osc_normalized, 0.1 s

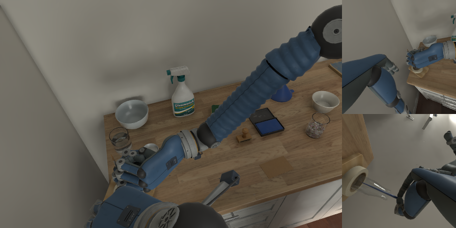R 881 -85 1126, 96 27 -9, -26 96 8, 0, tips 30 62 176, 33 86 178, 11 72 102, -18 68 91. L 656 46 1206, 0 0 -100, -100 0 0, 154, tips 26 17 196, 37 -167 198, 7 -168 200, -22 -169 194. Camera 472 138 1775, 41 -55 -73, -86 -51 -10

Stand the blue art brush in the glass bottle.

[0.003, 0.000, -0.028, 0.000, 0.000, 0.000, 1.00, 0.000, 0.000, 0.000, 0.000, 0.000, 0.000, 0.000, 0.000, 0.000, 0.000, 0.000, 0.000, 0.000, 0.000, 0.000, 0.000, 0.000, 0.000, -1.00, 0.000, 0.000, 0.000, 0.000, 0.000, 0.000, 0.000, 0.000, 0.000, 0.000, 0.000, 0.000]
